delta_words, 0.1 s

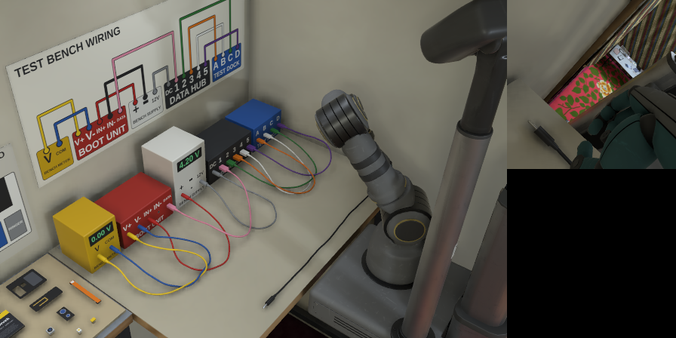R 340 944 1201, -1 100 8, 79 5 -60, 4, tips 15 28 91, 15 52 91, 5 36 62. Base. Camera 995, 1 61 80, 100 -2 0

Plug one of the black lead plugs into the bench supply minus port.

R down 1 tipaway 0 close 1t500499500i500500500m500500500 B500500500
